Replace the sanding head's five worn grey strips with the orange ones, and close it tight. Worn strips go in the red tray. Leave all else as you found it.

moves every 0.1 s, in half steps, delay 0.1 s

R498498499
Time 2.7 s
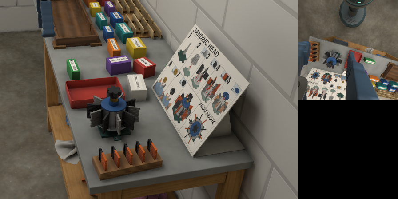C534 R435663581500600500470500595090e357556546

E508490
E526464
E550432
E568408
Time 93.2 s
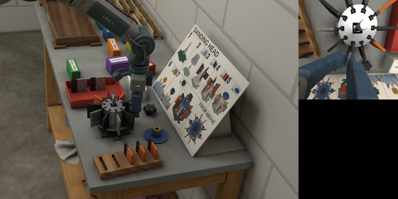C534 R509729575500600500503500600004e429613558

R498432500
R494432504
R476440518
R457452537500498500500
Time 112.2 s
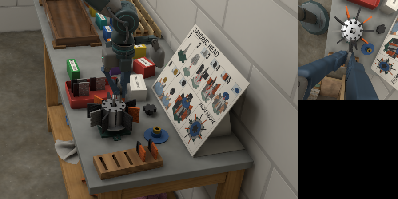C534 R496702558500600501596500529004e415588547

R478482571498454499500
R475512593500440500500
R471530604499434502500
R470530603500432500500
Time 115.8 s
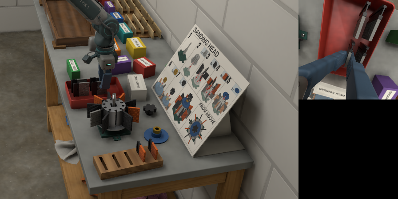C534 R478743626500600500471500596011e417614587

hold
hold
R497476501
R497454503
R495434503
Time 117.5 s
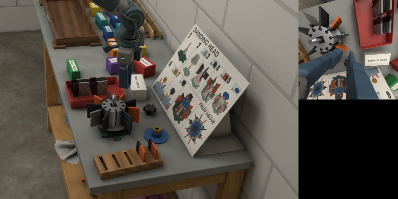C534 R501720595499600501525500597017e423606567

R541498396499546498500
R532498393499546498500
R525498391497546499500
R520498391497544499500
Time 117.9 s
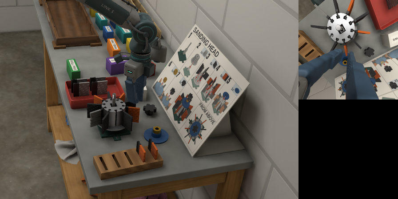C534 R510720573500600501555499584017e427608556

R516498391499544498500
R515498389500544500500
R513500389500544500500
R512508395498542499500
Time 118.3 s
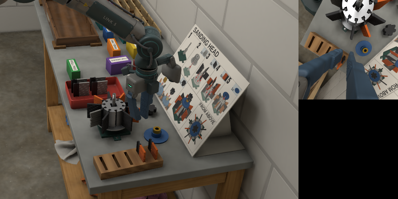C534 R514720550500600501579500561017e430610544

R511516407498538499500
R506528439498526499500
R502534472498512499500
R498524495
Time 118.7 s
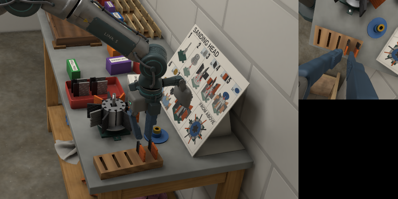C534 R517724531500600501592500538017e432614534

hold
R497496501
hold
hold
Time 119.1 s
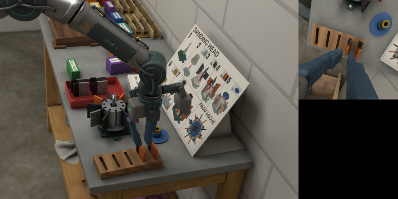C534 R517727530500600500593500537017e433616534

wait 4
R496496505
hold
hold
hold
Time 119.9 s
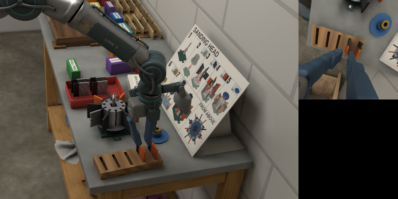C534 R517727530500600500593500537017e433616534

R497508501
R499520502
R497534501500502500500
R497540501
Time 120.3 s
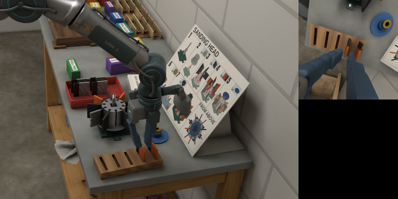C534 R517730530500600500593500537017e433617534

R494542500
R494538500
R492532499
R496520500
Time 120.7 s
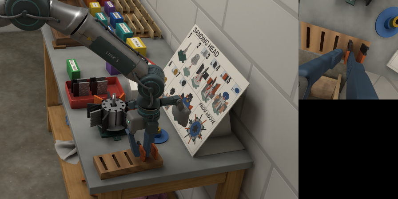C534 R517739530500600500593500537017e435622534

R496508500
hold
hold
R497496501500500500483
hold
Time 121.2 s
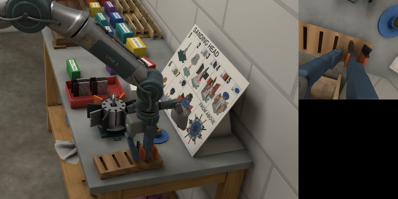C534 R516741530500600500593500537017e436624534

hold
hold
hold
hold
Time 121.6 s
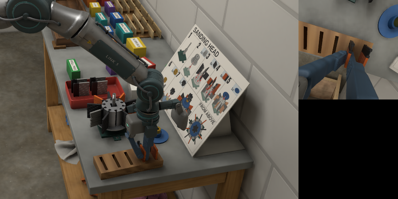C534 R516741530500600500593500537005e436624534

R497478501
R497456501
R497436501
R497430503
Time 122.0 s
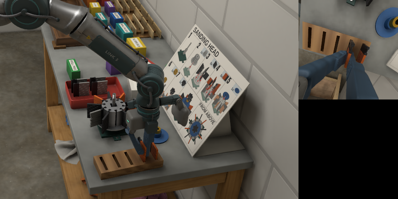C534 R516736530500600500593500537004e435622534

R495428502
R493430508
R480432522500502500500
R466438542500504500500
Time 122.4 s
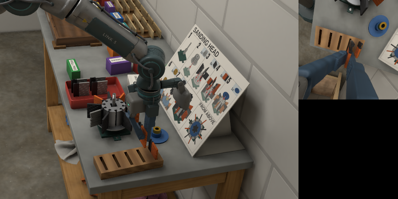C534 R516722531500600500593500536004e431613534

R451450565500506500500
R443462577500508500500
R439468580499508502500
R439472576501506503500
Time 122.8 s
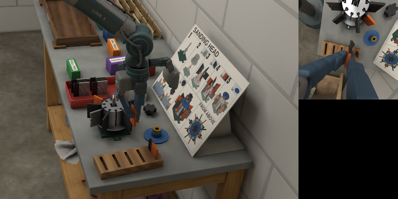C534 R506713544501600500595499532004e424600540

R448492567502506501500
R457514555502506501500
R475526534
R490526512
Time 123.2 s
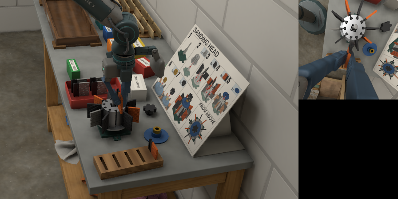C534 R496713557500600500596500528004e418592547

R498516501
R498504499500500500500
hold
hold
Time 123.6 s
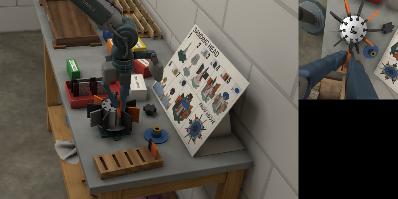C534 R496716558500600500596500528004e419594548

hold
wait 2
R496502501
R495510503
R496516505
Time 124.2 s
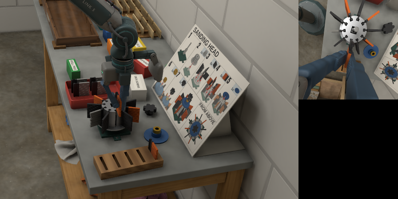C534 R496716558500600500596500528004e419594548

R499516504
R498516501
R498516499
hold
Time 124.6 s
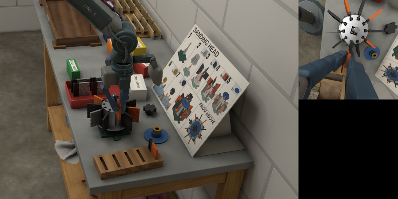C534 R496720558500600500596500528004e420596549

R498500499
hold
hold
R498518501
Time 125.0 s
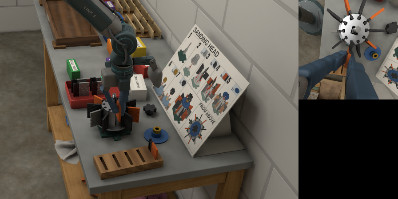C534 R496721558500600500596500528004e421596548

R498538501
R498552501
R498550501
R498540501
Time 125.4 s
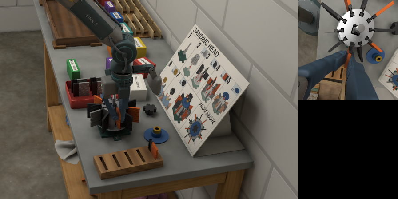C534 R496730558500600500596500528004e424600549

R498526501500500500511
R498510499
R498502499
hold
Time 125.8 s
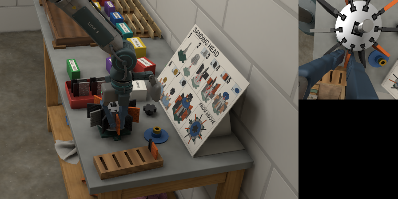C534 R496735558499600500596500528017e426604549

hold
hold
hold
R499476502
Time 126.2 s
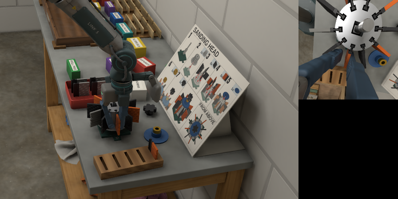C534 R496735558500600500596500528017e426604549

R503456503
R501436502
R496432501500506500500
R482432503500530500500
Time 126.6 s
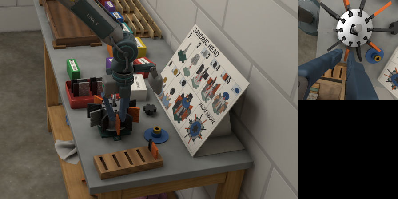C534 R497726559500600500596500527017e424601549

R464442509500556500500
R451462512500580500500
R441478515500596500500
R439488515500604500500
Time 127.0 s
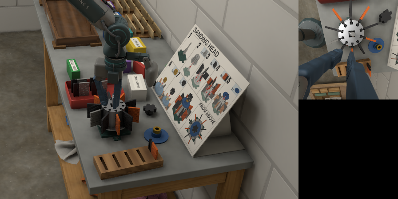C534 R489716560500600500598500483017e416591549

R440492516500602500500
R446514513500588500500
R457536509500570503500
R475552506500540503500
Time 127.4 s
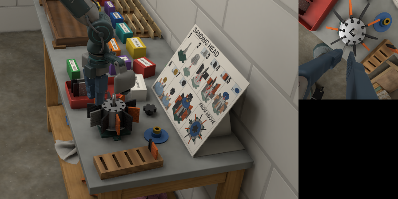C534 R478717563501600500565500424017e410584551

R490556503500514500500
R496556502500502500500
R495550504
R497540505
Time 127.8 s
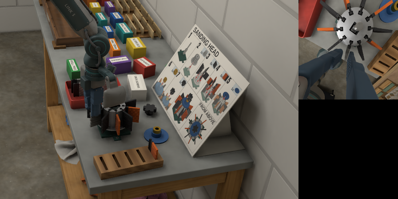C534 R476729564500600500555500417017e415589552

R496528502501500498483
R497512501
R496504499500500500500
hold
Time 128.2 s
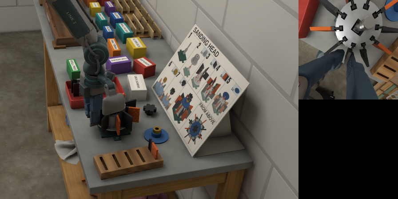C534 R475735564500600500555500417005e418593553

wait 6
R500498500
hold
hold
R498478499
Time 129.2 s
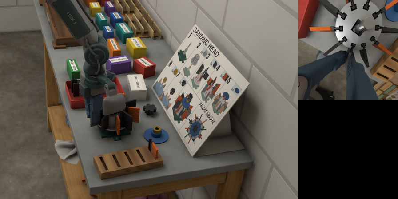C534 R475735564500600500556500417004e418594553

R498456499
R498438499
R497434501
R497434501
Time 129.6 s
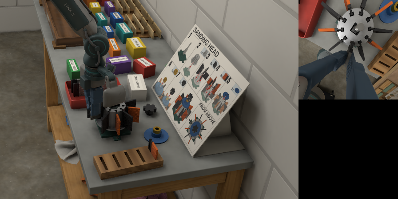C534 R476726564500600500556500417004e414589552

R496436502500496500500
R494438513500480500500
R492444526499458502500
R487468543499430502500
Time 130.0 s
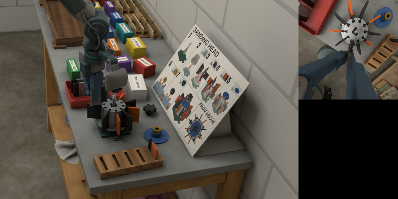C534 R475713566500600500563500423004e408582552

R485494557500408500500
R485508564500398500500
R484508563500396500500
R482506562502394499500
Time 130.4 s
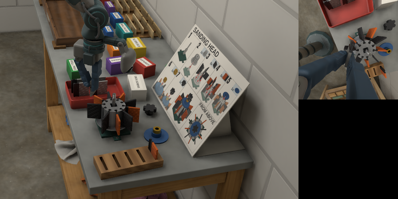C534 R473712578500600499598500478004e405581557

R481506563502394500500
R483506563502396500500
R484506564500396500500
R484506564500396500500
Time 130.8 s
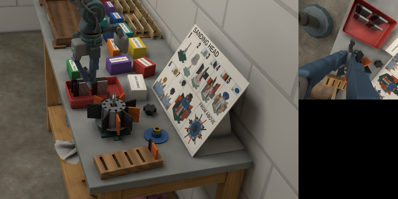C534 R469714591500600500585500552004e404582564

R484506563502396501500
R485506561501396501500
R485508560501396502500
R483514559500402500500
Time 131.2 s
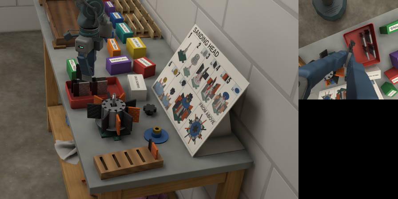C534 R466715604500600500525500597004e404585571

R486524553500412500500
R491534534502442500500
R496536513502472500500
R498524501
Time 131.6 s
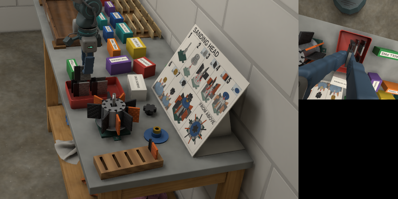C534 R464722614500600500473500596004e405589578

hold
hold
R499496498500500500500
hold
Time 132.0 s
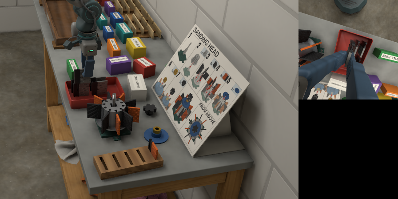C534 R464724614500600500471500596004e406591579

hold
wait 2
R497496495
hold
hold
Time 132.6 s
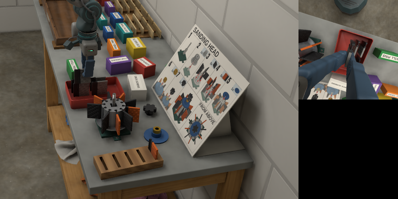C534 R464724614500600500471500596004e406591579

hold
R499514497
R497532495
R499548496
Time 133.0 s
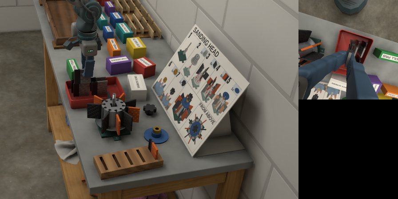C534 R464725614500600500471500596004e406591579

R499554496
R499556497
R497552497
R498540499
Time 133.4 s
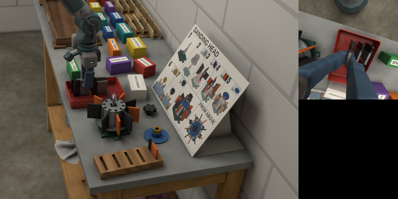C534 R464736613500600500471500596004e411598581

R498524499501498498511
R499510498
R499500497500500500500
hold
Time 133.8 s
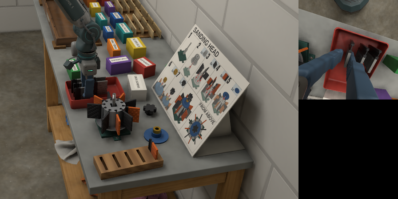C534 R464743613500600500470500596017e413602583

hold
hold
R497476501
R497454503
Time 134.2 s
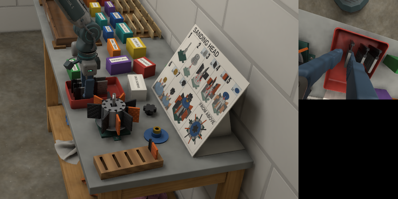C534 R464743613500600500471500596017e413602583

R497436503
R496430499
R499424497
R499422497
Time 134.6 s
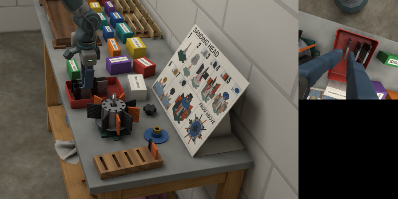C534 R464731614500600500471500596017e409595581

R502422494500502500500
R510426488500506500500
R537448468500520500500
R563474448500534500500
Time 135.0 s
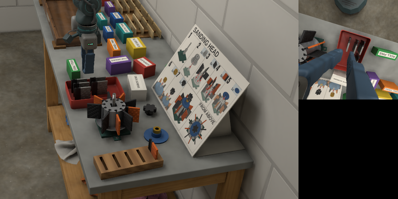C534 R465716613501600500472500596017e403587576

R580496433500542502500
R585502429500544500500
R585506429500546500500
R584506429500546498500
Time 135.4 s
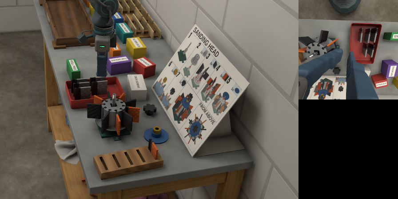C534 R480713601500600500500500600017e410591570

R583506427500544498500
R579506424500544498500
R574506418500546498500
R568506414499546498500
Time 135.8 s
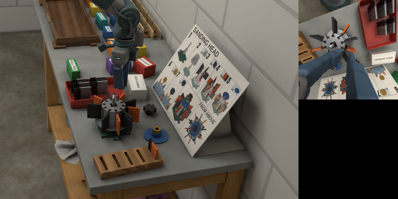C534 R498715586499600500532500595017e420599562

R560506408499546498500
R553506405499546498500
R548506402499546498500
R543506400499544498500
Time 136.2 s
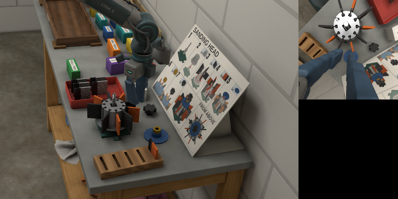C534 R511717567499600500562500578017e427608553

R543508400500544497500
R542508400500544497500
R540514405498542499500
R534522417498538499500
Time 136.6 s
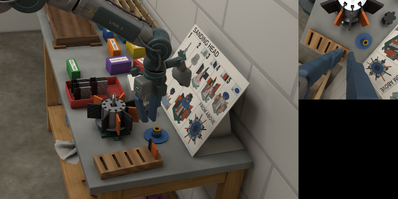C534 R521719546500600501584500554017e433616542

R521534448498524499500
R509536476498510499500
R500524496
R497508501499500497500
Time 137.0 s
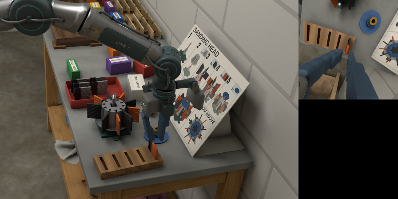C534 R527726534499600500593501537017e437628536

hold
hold
R497496501500500500500
hold
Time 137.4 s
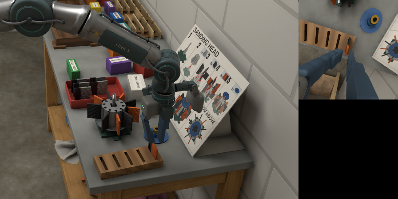C534 R527727534500600500593500537017e437628536

hold
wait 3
R494496504
hold
hold
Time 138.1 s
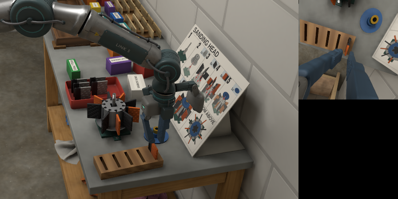C534 R527727534500600500593500537017e437628536

hold
R497508501
R497520503
R497534503
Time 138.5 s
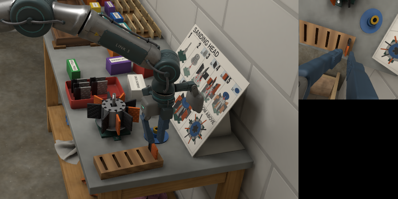C534 R527729534500600500593500537017e437628536

R496540500
R492542499
R492538499
R494530500
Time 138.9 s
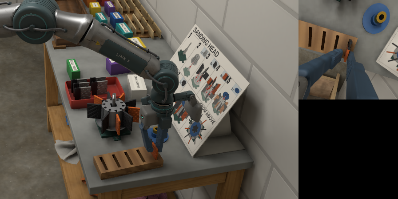C534 R526737534500600500593500537017e438633536

R496520500
R497508501
hold
hold
